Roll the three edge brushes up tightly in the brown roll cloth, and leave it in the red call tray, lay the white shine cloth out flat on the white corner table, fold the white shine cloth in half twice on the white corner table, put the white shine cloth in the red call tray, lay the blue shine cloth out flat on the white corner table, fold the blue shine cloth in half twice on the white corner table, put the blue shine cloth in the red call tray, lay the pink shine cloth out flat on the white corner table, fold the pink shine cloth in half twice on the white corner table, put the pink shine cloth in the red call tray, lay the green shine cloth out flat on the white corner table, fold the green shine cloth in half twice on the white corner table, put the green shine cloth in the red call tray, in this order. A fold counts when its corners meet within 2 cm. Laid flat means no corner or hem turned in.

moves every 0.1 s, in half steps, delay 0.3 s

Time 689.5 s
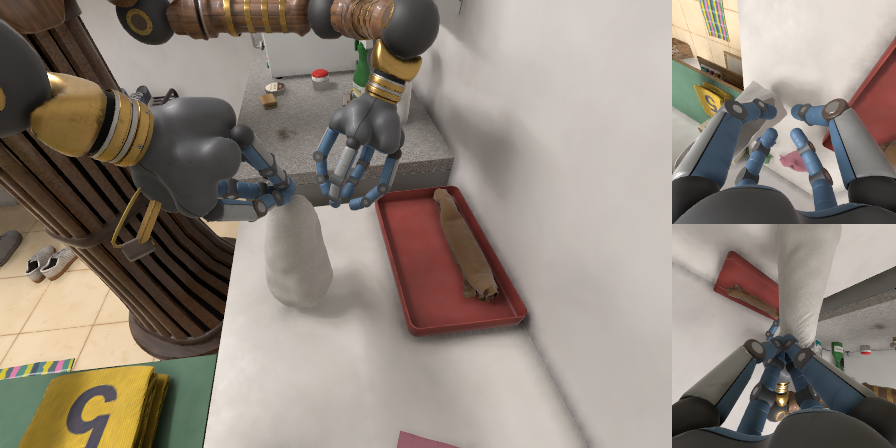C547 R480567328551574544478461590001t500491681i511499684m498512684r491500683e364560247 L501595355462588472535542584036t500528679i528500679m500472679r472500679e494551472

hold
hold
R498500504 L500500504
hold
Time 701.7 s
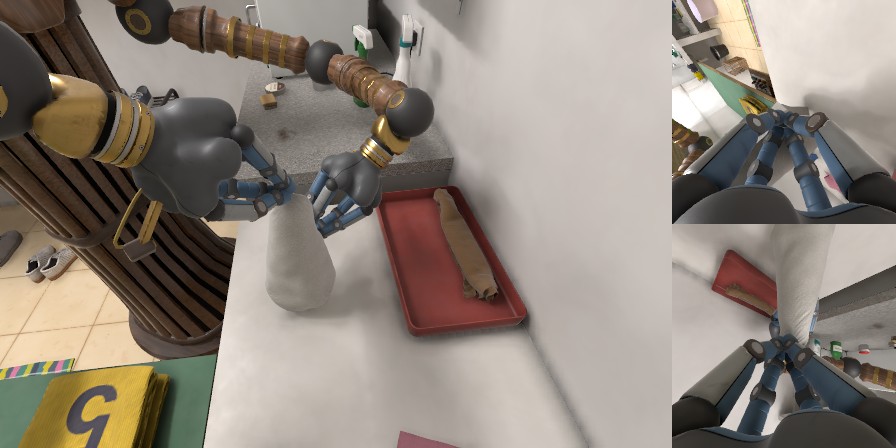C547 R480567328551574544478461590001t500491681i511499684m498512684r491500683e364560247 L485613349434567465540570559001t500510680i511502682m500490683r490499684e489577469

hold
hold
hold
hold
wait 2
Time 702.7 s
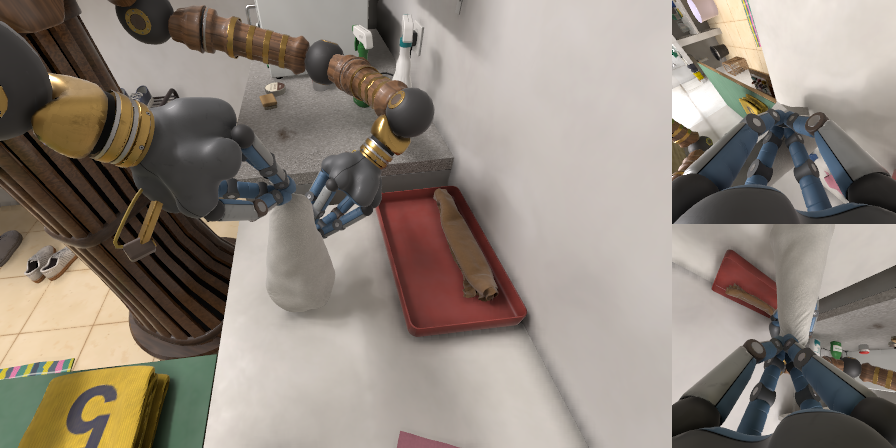C547 R480567328551574544478461590001t500491681i511499684m498512684r491500683e364560247 L485613349434567465540570559001t500510680i511502682m500490683r490499684e489577469

R508502499500506506500 L505488516508486497500
R508502499500506506500 L507488517510482497500
R510502497502508506500 L510484519512480497500
R512502497503508508500 L508482521512478497500e506474528
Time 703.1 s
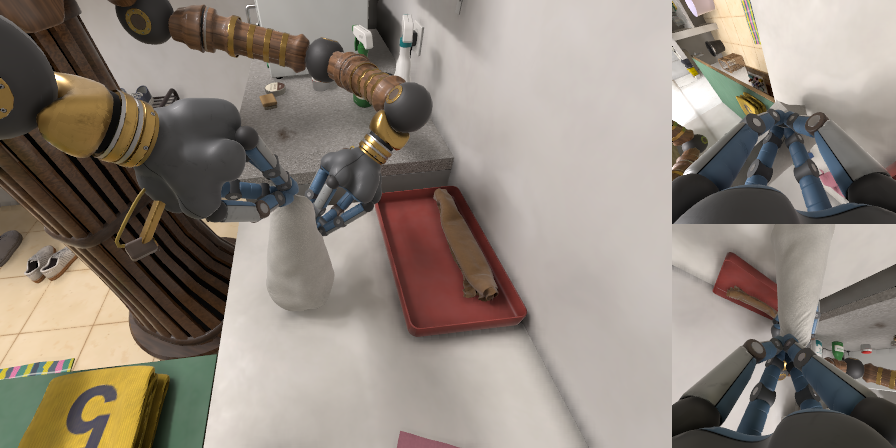C547 R481568327550575543482460590001t500491681i511499684m498512684r491500683e366558247 L486612350437569463536567565001t500510680i511502682m500490683r490499684e490576472

R514502495503508508500 L508482523514476497500
R514504497503510508500 L510480523514474495500
R516504495503510508500 L510480523514474495500
R516504495501510510500 L510478523514474497500
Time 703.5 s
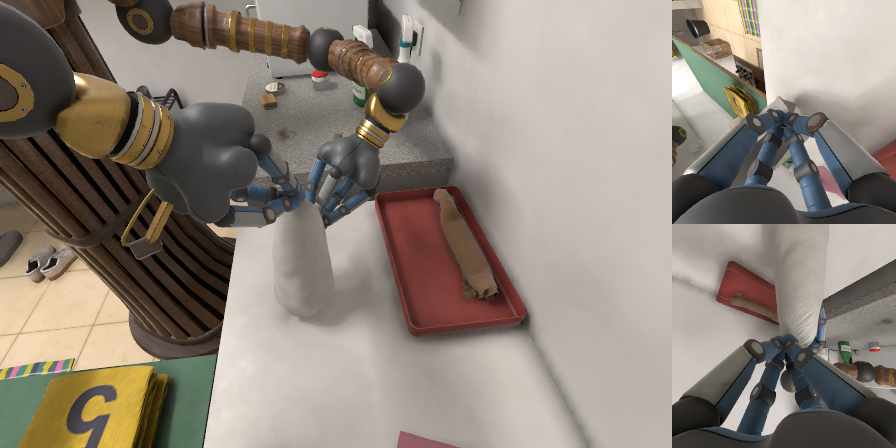C547 R484569326548577542490457590001t500491681i511499684m498512684r491500683e369557248 L488608354446574460526559576001t500510680i511502682m500490683r490499684e491571479

R516506495501512510500 L510478521514472497500e504462524
R516506495503512510500 L510478521514472495500
R516504495503510508500 L512478519514472495500i465498475
R518504495503510508500 L509478517512472497500
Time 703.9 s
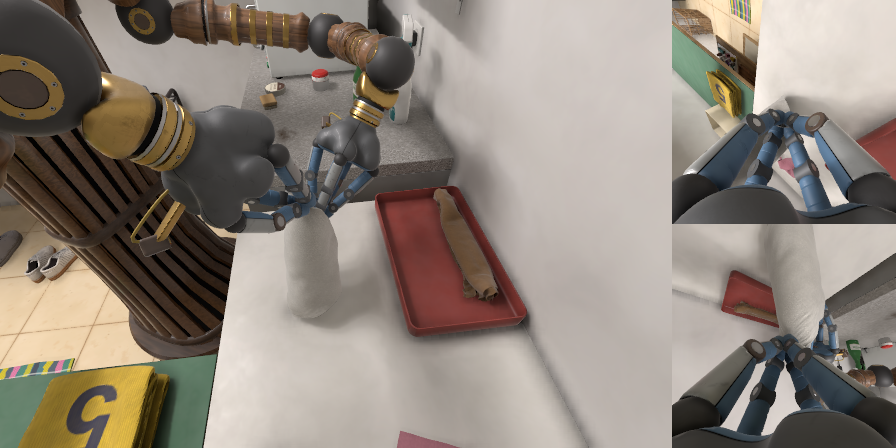C547 R488570324545580540500455590001t500491681i511499684m498512684r491500683e372554248 L491604358457580459510550586001t500510680i511502682m500490683r490499684e491564486

R516504497503510508500 L511480517510472497500
R516506497503512508500e518488505 L509480513510474495500
R516506497503512508500e518488505 L509480511510474495500e501462508
R516506497502512506500e521492506 L509478511508474495500r539501474e499458512
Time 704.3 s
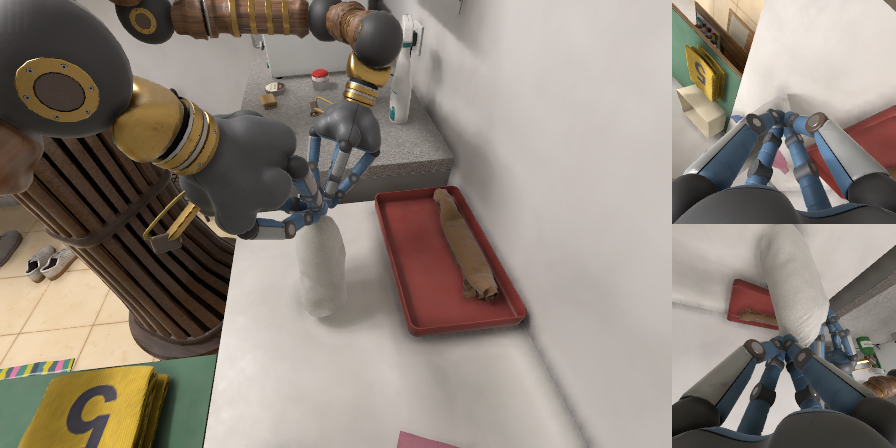C547 R492572323543582538510453588001t500491681i511499684m498512684r491500683e376552249 L494600362468585458492542591001t500510680i511502682m500490683r490499684e491556492

R518506499502512506500e521492506 L511478509506474494500
R520508498503512508500 L511478509507472491500
R522508496503512508500 L511476509507470491500
R522508496503514508500 L511476509507468491500
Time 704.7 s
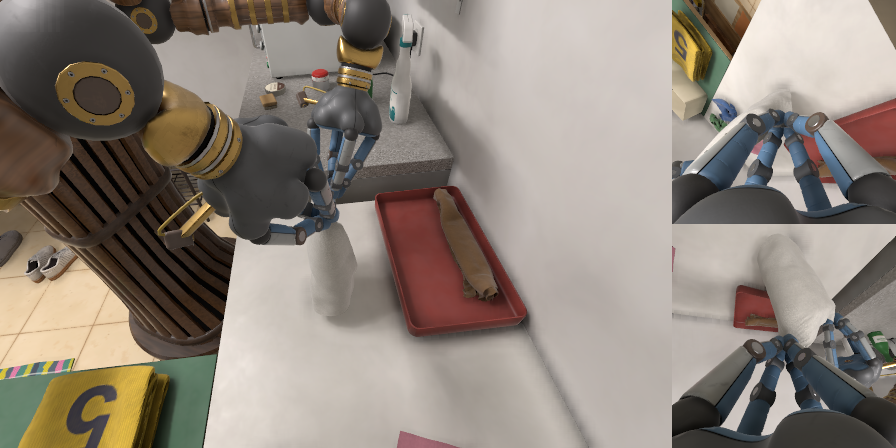C547 R496574321542583536521452585001t500491681i511499684m498512684r491500683e379550250 L497596364480589459476536590001t500510680i511502682m500490683r490499684e491547495

R524508496503514508500 L511476509507468491500e498454498
R524508496501514508500 L513474507505470492500e498452494
R522510496501514508500 L511476507505470492500e497454490
R522510498502514506500 L511476507505470492500e497456486
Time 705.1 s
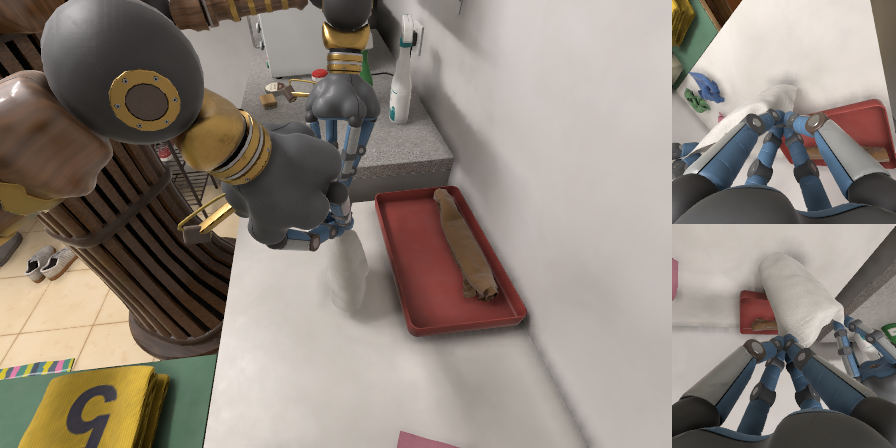C547 R501576320540585535532452581001t500491681i510499684m498512684r491501683e384548252 L501591365496592461457533584001t500510680i511502682m500490683r490499684e491536496

R522508498502512506500 L510476505505472492500e497458482
R520506498502512506500m502459473 L508478505507474491500e497460482
R518506499502512506500 L508480505507476491500e496462480
R516506499502510506500 L508482505505478492500e496466480
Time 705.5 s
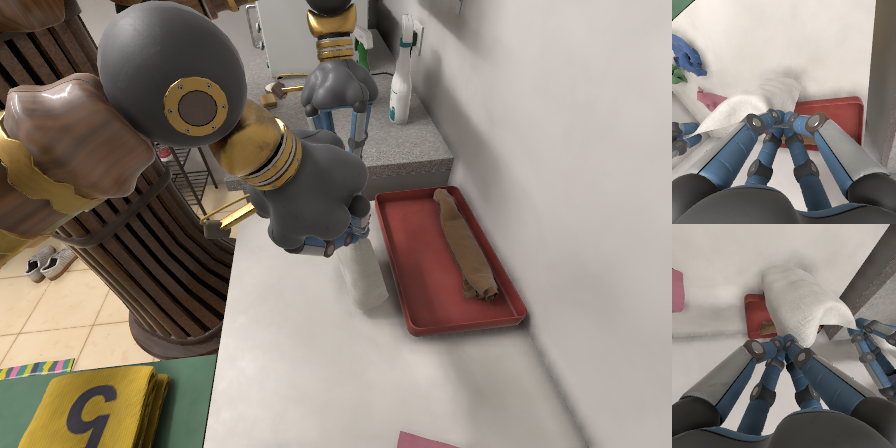C547 R506579319538587532543453577001t500491681i510499684m498512684r491501683e389547254 L504586367510594466441533574001t500510680i511502682m500490683r490499684e490526495

R514506501500508506500 L506484506504480494500e497472482
R514506499500508504500 L504486506504482496500
R510504499500508502500 L504488504504486496500
R506502502500506502500 L502492502502490496500
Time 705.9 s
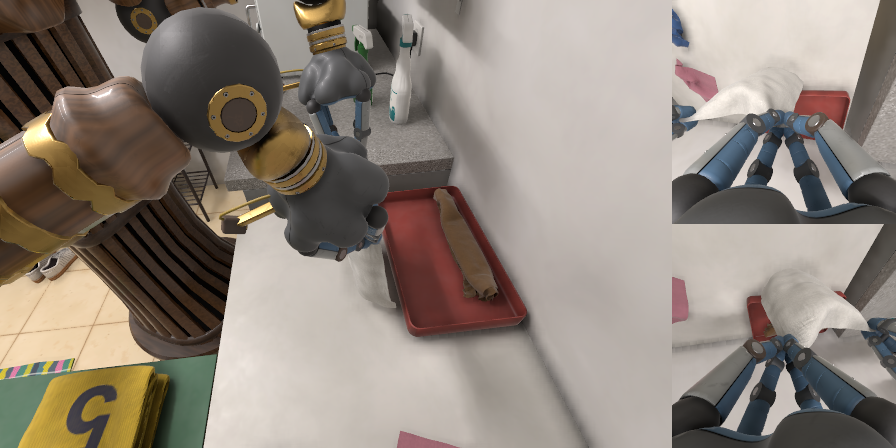C547 R510580318536588531551454572001t500491681i510499684m498512684r491501683e393545256 L506583368520594473431534564001t500510680i511502682m500490683r490499684e488517491

L500494502
hold
hold
hold
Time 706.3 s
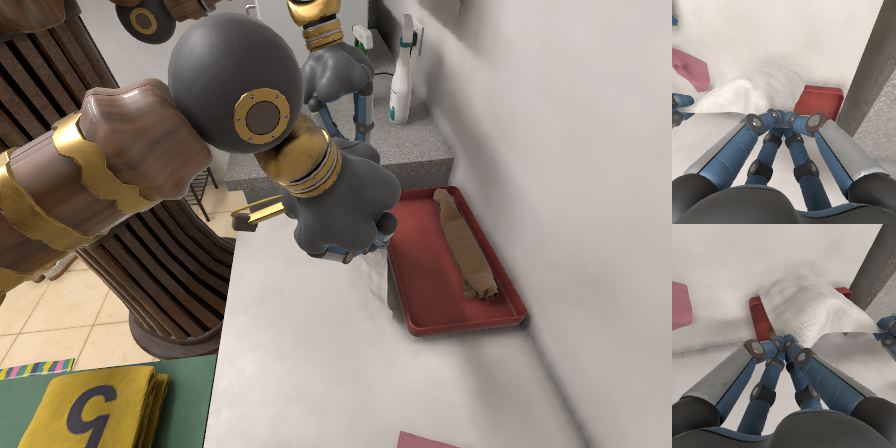C547 R512582318536589530555454570001t500491681i510499684m498512684r491501683e394545257 L508581368525594476427534559001t500510680i511502682m500490683r490499684e488514489

hold
hold
hold
hold
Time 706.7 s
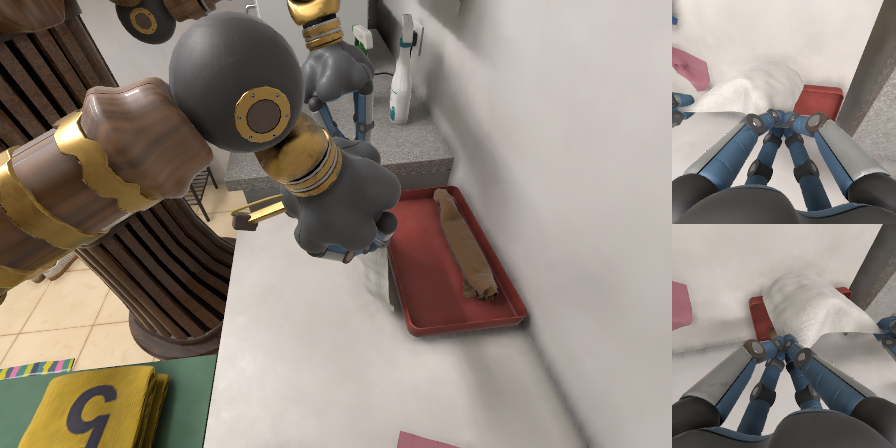C547 R512581318536589530555454570001t500491681i510499684m498512684r491501683e394545257 L508581368525594476427534559001t500510680i511502682m500490683r490499684e488514490

hold
hold
hold
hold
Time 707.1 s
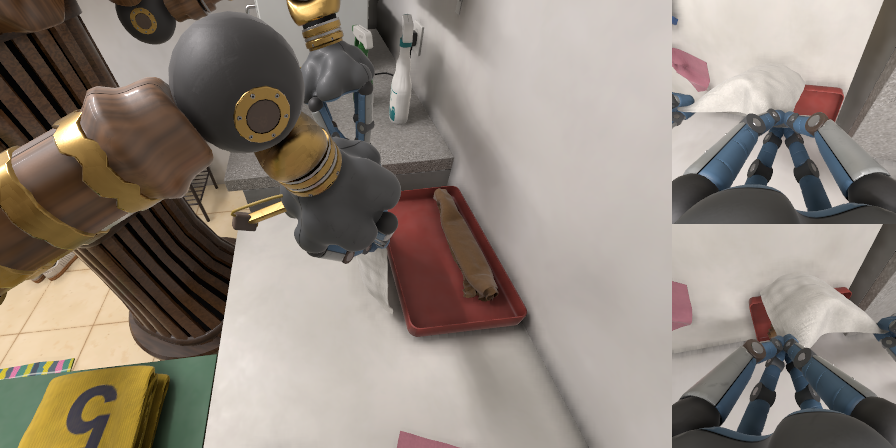C547 R512581318536589530555454570001t500491681i510499684m498512684r491501683e394545257 L508581368525594476427534559001t500510680i511502682m500490683r490499684e488514489

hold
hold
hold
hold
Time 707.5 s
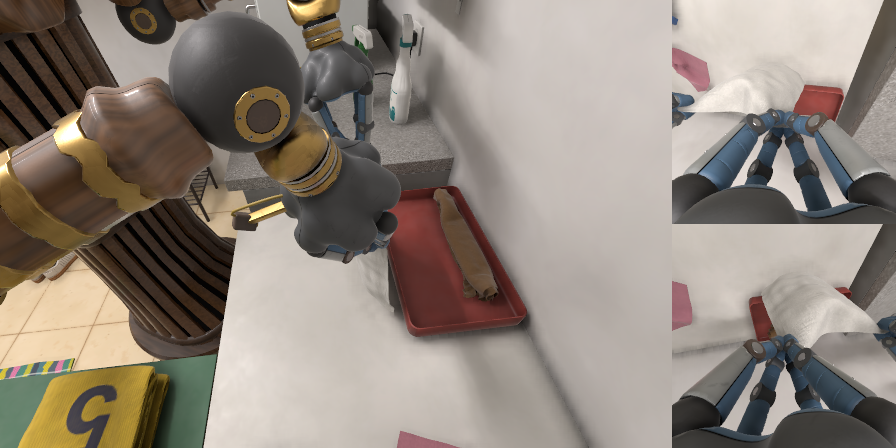C547 R512581318536589530555454570001t500491681i510499684m498512684r491501683e394545257 L508581368525594476427534559001t500510680i511502682m500490683r490499684e488514489

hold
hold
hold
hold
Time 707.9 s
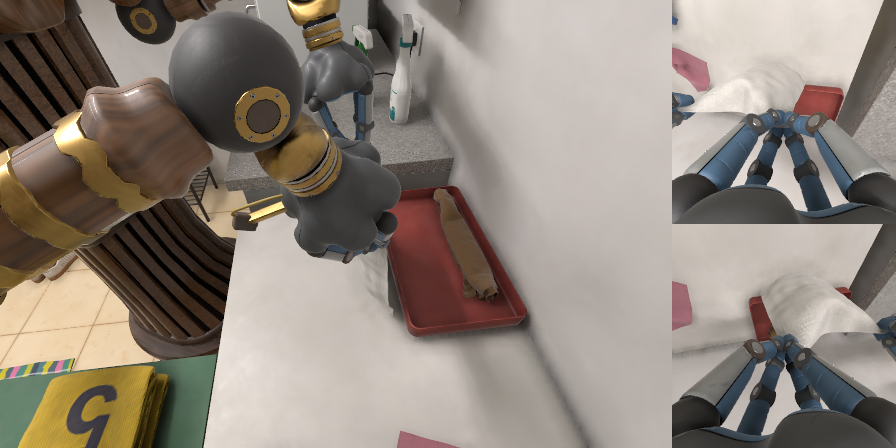C547 R512581318536589530555454570001t500491681i510499684m498512684r491501683e394545257 L508581368525594476427534559001t500510680i511502682m500490683r490499684e488514489

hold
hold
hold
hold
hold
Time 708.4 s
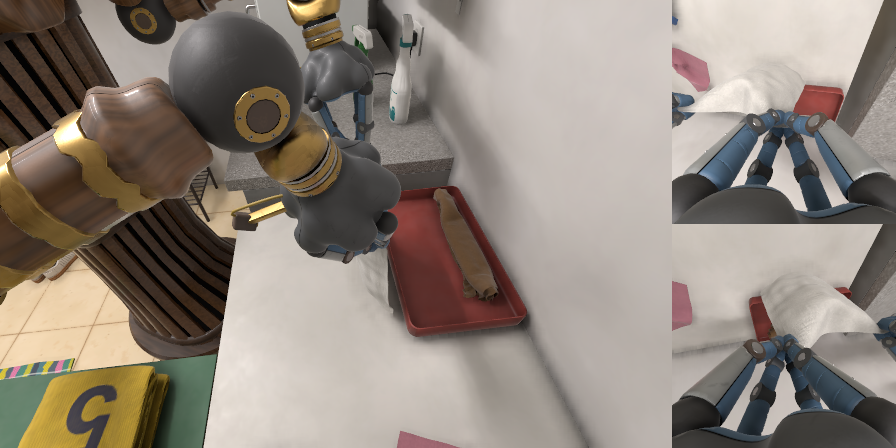C547 R512581318536589530555454570001t500491681i510499684m498512684r491501683e394545257 L508581368525594476427534559001t500510680i511502682m500490683r490499684e488514489

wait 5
R496504500 L494504502
R496510500502500500500 L492510503502498498500
R494516500 L492516503502498496500
R492518501 L492520503502500496500
R490522499 L490524503502500496500
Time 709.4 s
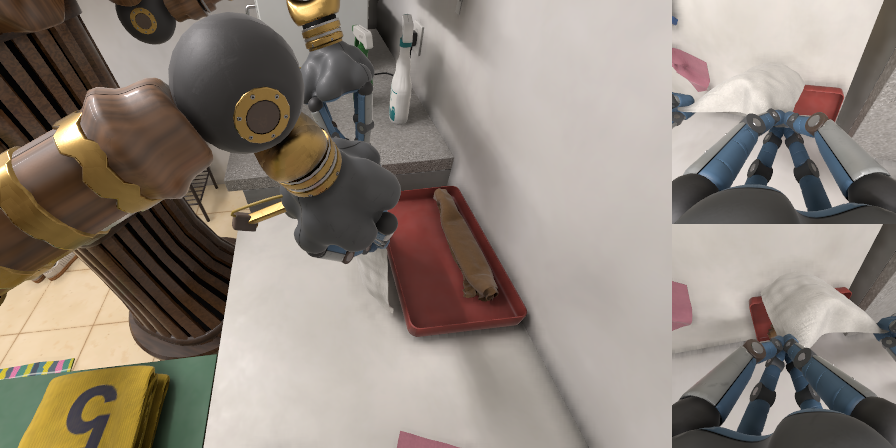C547 R512582318536589530555454570001t500491681i510499684m498512684r491501683e394546256 L507582368525594476427534559001t500510680i511502682m500490683r490499684e488514489

R490524499 L488524503
R488526501500498500500e496514498 L486526503500498496500e503508490
R488526501e494512498 L486526503502498494500e501500490
R486524501 L484526501502500494500
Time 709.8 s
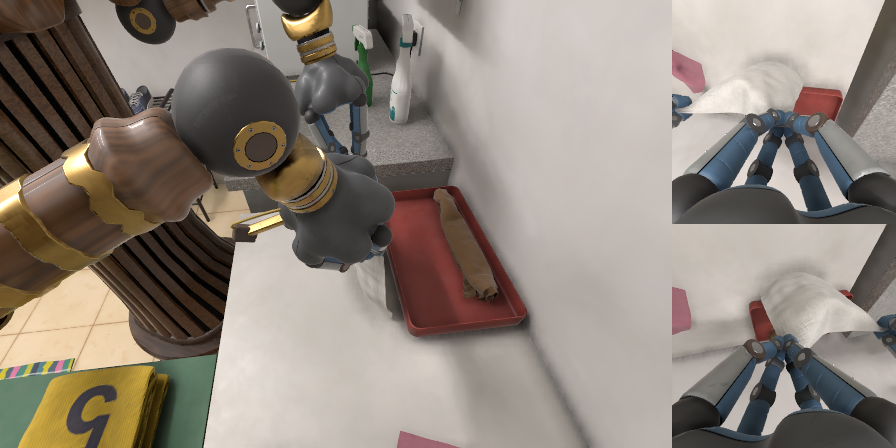C547 R511587317536588530555454570001t500491681i510499684m498512684r491501683e392550256 L506587368528593478428536559001t500510680i511502682m500490683r490499684e489516488

R480524500 L482526501
R476526500500500498500 L474528500500500496500
R472530500 L470528498502498494500
R466530501500500498500 L466530499502498494500
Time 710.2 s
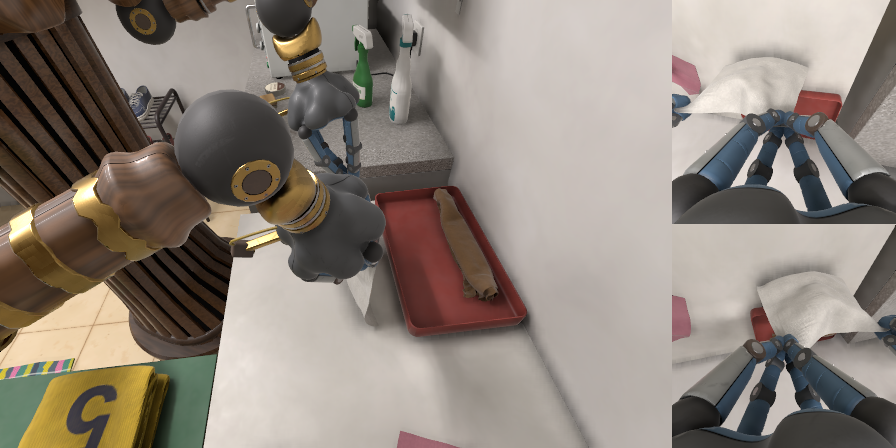C547 R508593317536588531554454570001t500491681i510499684m498512684r491501683e388553254 L503593368531593479429538559001t500511680i511502682m500490683r490499684e489517487

R464530497500502496500 L464532499502500494500
R462532499500502496500e461526489 L460534499502500494500e506508477
R460532499500500496500e459524491 L460534499e504508472
R458532499500500496500e457528491 L460532499500498496500
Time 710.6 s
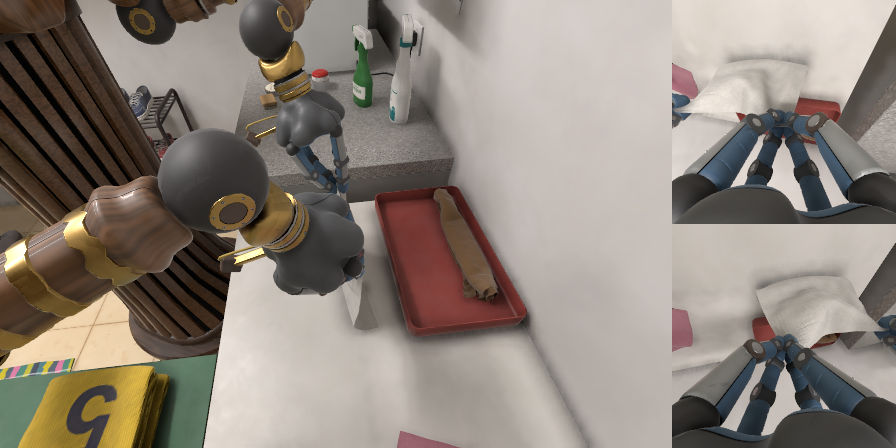C547 R502600316537588531553453570001t500491681i510499684m498512684r491501683e381560252 L496600367535591480430540559001t500511680i511502682m500490683r490499684e490519482

R458534499500500496500e457532493 L458532497502498494500
R460532499500500496500e455530494 L458532497502500494500
R460532499 L460532499502500494500
R462530499500500498500 L464530501502498494500
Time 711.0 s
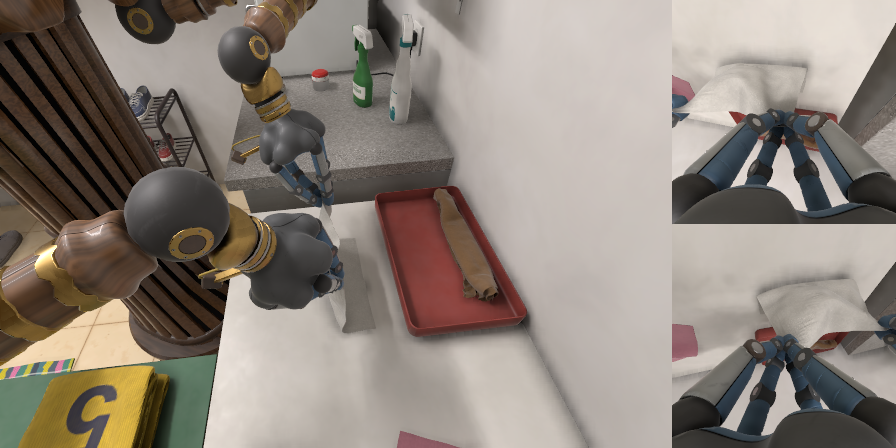C547 R493608315541586530552451570001t500491681i510499684m498512684r491501683e370565249 L488608366539590480431542559001t500511680i511502682m500490683r490499684e491520476

R466528499500502496500 L464530499502498496500
R468530501 L466530499504498496500
R470528500500500498500 L468530499504498494500
R470530498500500496500 L470530498504500494500e498512454
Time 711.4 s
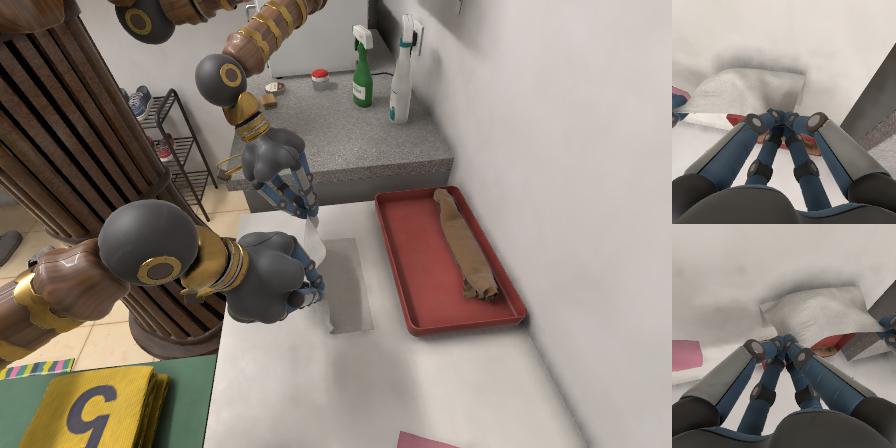C547 R485615315543585530551449570001t500491681i510499684m498512684r491501683e360572249 L480615366543588482433545559001t500511680i511502682m500490683r490499684e492524468

R470530500502500496500 L470530498505498492500
R470528500502500496500 L470528498505498492500
R470528498500500496500 L470530498503498492500
R472528500500500496500e460522505 L472528500504498494500
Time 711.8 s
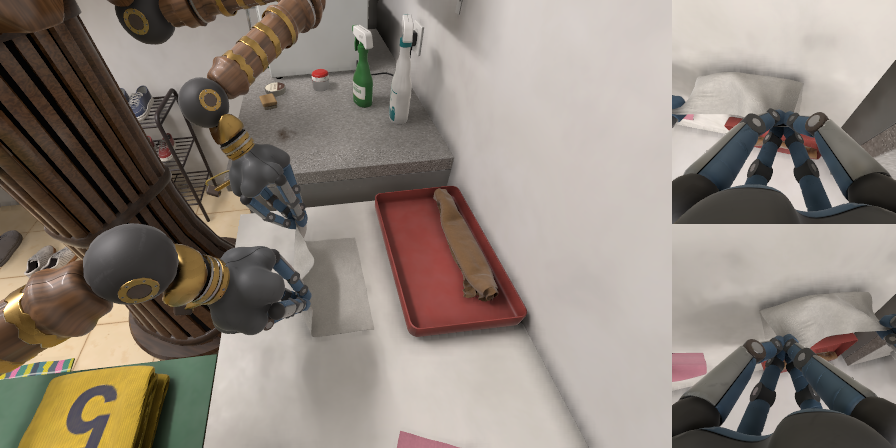C547 R478622314546584530550448569001t500491681i510499684m498512684r491501683e351578249 L473622365547587485434546559001t500511680i511502682m500490683r490499684e492527457

R474526502 L472526498506498494500
R474526500500502498500 L472526500506498494500
R474524500 L474524500e489518457
R476520500500500498500 L478522500502500496500
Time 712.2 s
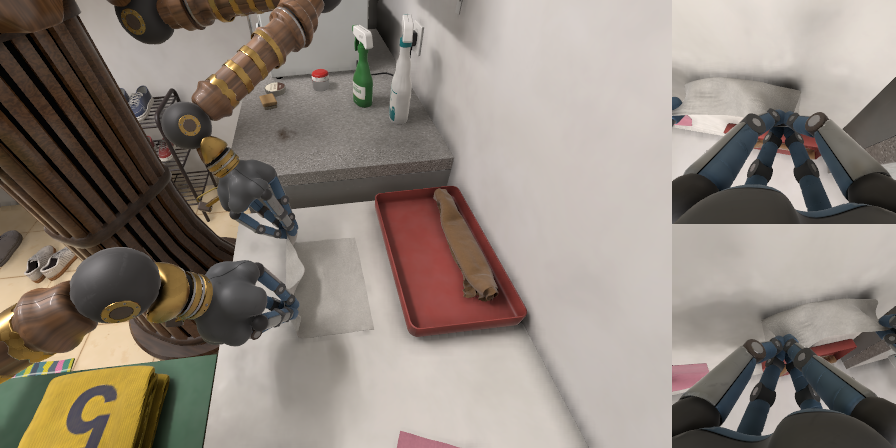C547 R472629313549582530548446569001t500491681i510499684m498512684r491501683e342583251 L467629364552585489436548560001t500511680i511502682m500490683r490499684e491532447

R478516500500500498500 L478518500
R480516500 L480518500
R480516500 L480516500
R480514502 L480514502
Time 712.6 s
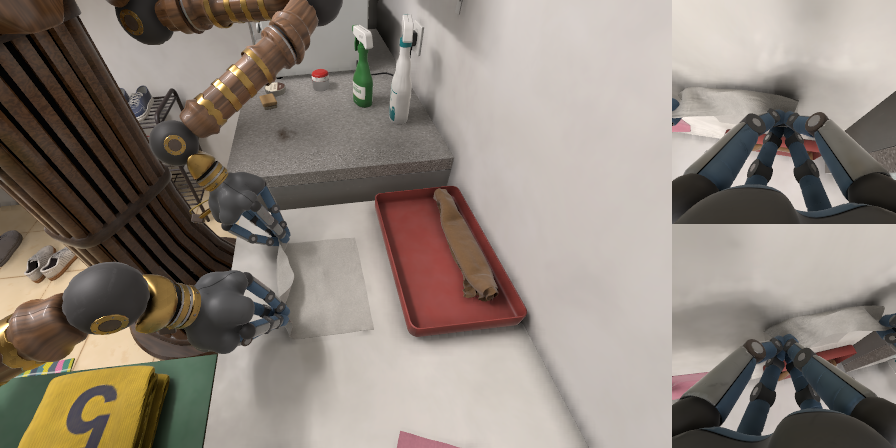C547 R467634313550581530548445568001t500491681i510499684m498512684r491501683e335588253 L462634364555583491437548561001t500511680i511502682m500490683r490499684e489536439

R482514501 L480514502
R484512501 L482512501
R484510501 L484510501
R488508501 L488508501e495506486
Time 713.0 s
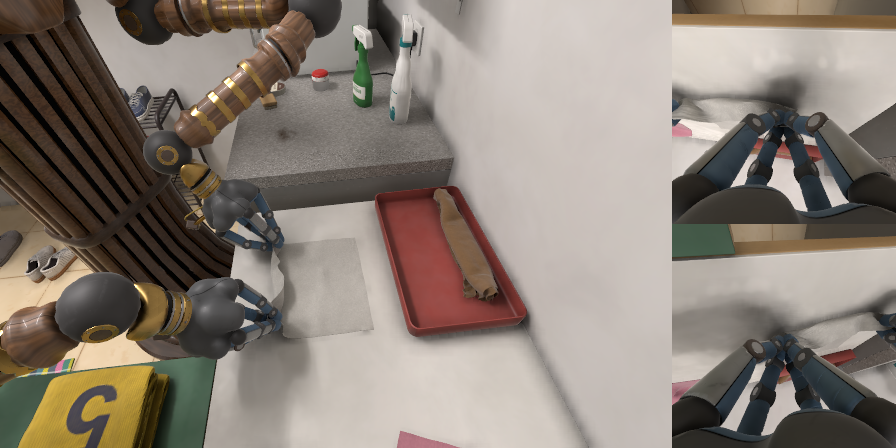C547 R463638312550581530548445568001t500491681i510499684m498512684r491501683e330590254 L458638363555583491437548561001t500511680i511502682m500490683r490499684e488540435

R492504501 L492506501e495502488
R494500500
hold
hold
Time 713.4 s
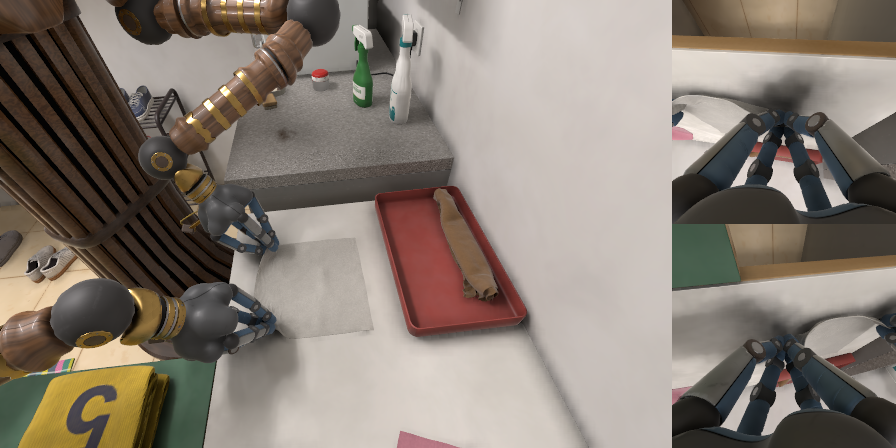C547 R460640312550581530548445568001t500491681i510499684m498512684r491501683e327591255 L455640363555583491437548561001t500511680i511502682m500490683r490499684e487541433

hold
hold
hold
hold
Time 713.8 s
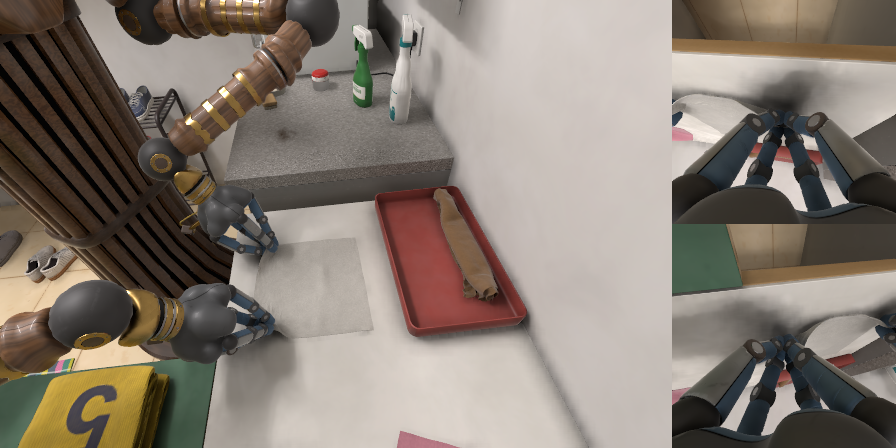C547 R460640312550581530548445568001t500491681i510499684m498512684r491501683e327591255 L455640363555583491437548561001t500511680i511502682m500490683r490499684e487541433

R496498500 L494500504498500500500
R494500498498500504500 L489500507496500502500
R492500499496500506500 L485498509494502504500
R490498497494500506500 L485498509492502505500
R488498495494500506500 L483500511492502505500
R488498497495500508500 L483500511494502504500
R490498497 L487500509494502502500
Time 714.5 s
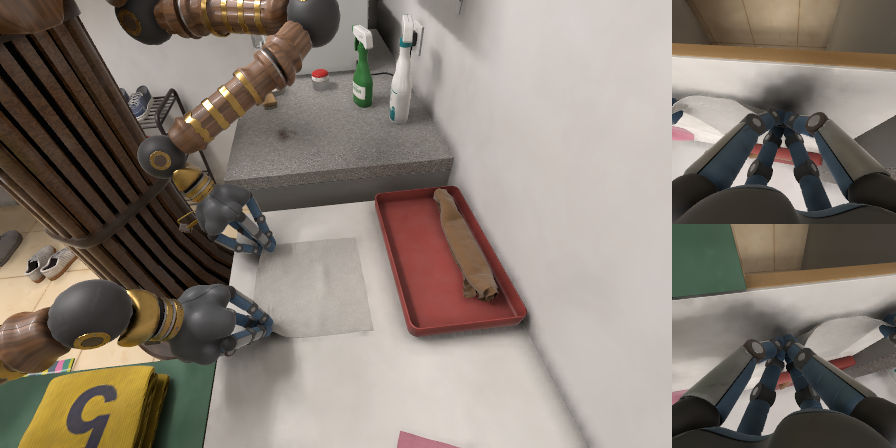C547 R458641311548583529550447569001t500491681i510499684m498512684r491501683e328589254 L452640364553584488436549560001t500511680i511502682m500490683r490499684e488543435

R492498497498500504500t500525484i459501474m502460474 L491500507t500476485i466498475m500538475
R494500496498500502500t500517488i470501482m502471481r529499482 L493498507t500484489i475498482m500528482r527501483e500494498
R496498498t500502495i491501493m502491491r505499495 L494498504t500499496i494498493m500504494r505501494
Rt500491497i507501495m502507495r492500495 L496498504t500509499i507498497m500492495r493501495
